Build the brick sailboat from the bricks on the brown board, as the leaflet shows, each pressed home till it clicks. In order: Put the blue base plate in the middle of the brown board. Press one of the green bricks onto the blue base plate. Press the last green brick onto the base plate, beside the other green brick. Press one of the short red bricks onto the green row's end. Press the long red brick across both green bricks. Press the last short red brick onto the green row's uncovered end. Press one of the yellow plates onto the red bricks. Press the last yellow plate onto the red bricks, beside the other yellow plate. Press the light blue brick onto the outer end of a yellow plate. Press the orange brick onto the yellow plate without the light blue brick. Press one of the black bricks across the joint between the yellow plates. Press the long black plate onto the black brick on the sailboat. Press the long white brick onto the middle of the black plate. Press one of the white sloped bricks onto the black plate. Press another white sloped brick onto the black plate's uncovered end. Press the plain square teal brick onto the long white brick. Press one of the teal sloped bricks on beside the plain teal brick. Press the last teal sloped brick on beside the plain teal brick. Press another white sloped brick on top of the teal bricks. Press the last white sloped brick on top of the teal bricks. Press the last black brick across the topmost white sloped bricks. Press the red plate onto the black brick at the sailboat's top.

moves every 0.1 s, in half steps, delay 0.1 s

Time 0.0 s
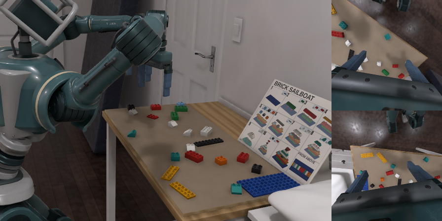C519 R494590546500600500433500574110e485538471 L476600629500600500433500574110e404556645

hold
B503502497
B510507488
B520513477
B530518466
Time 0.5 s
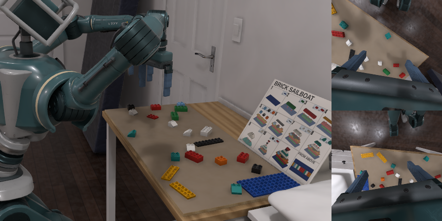C519 R495589546500600500435500576110e485538472 L479600629500600500435500576110e406556647

B538523457
B545527448
B549529444
B552531440
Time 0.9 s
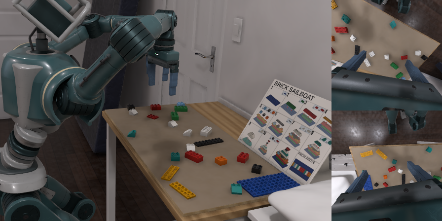C519 R502589551500600500446500584110e481538478 L497600636500600500446500584110e426556661

B552531440
B550530442
B547528446
B541525452
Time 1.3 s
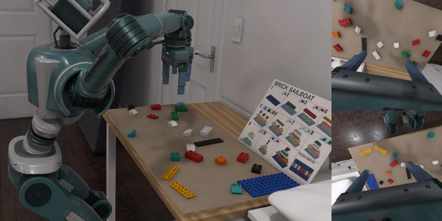C519 R511590556500600500462500592110e477538488 L522600640499600500462500593110e456556678

B534521460
B525516470
B516510481
hold
